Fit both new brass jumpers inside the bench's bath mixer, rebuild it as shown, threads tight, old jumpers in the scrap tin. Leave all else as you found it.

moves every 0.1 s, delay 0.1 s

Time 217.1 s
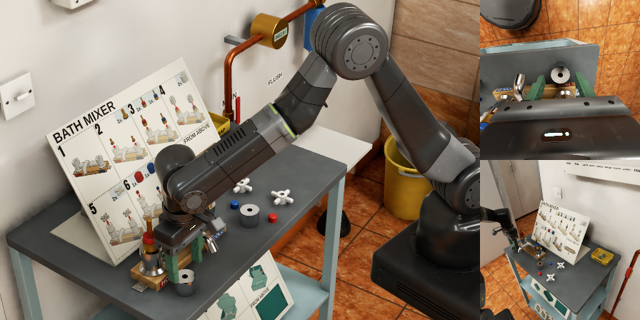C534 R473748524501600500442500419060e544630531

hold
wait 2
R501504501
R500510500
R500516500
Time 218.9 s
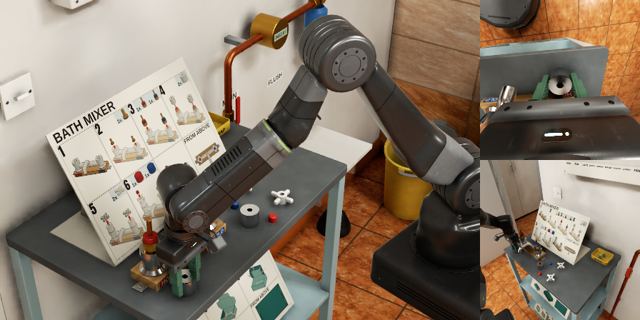C534 R473758524500600500442500419041e539635530

R500500501500500500490
R501500500500500500490
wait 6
R501493500
R501485500
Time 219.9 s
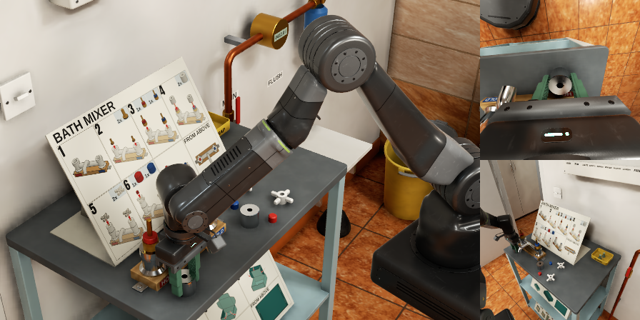C534 R473758524500600500442500419041e539635530

R500472501
R499461502
R496452504
R493450505
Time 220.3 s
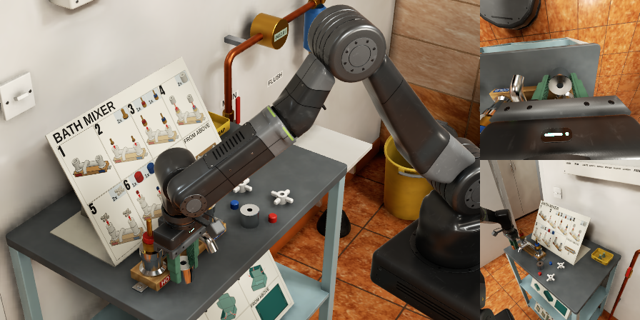C534 R472747524500600500442500419041e544630531

R489450507
R485453510
R479458514
R474466516
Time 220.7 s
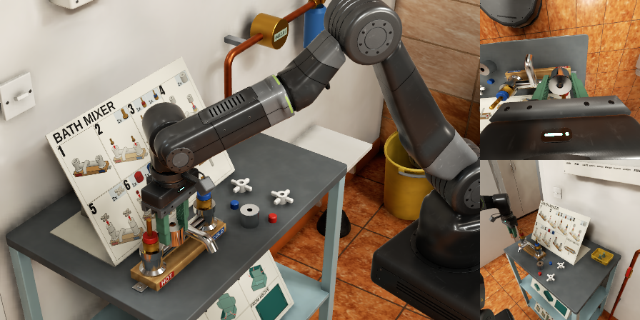C534 R467726527500600500442500419041e550625535

R476482515
R481497512
R490506507
R498510503
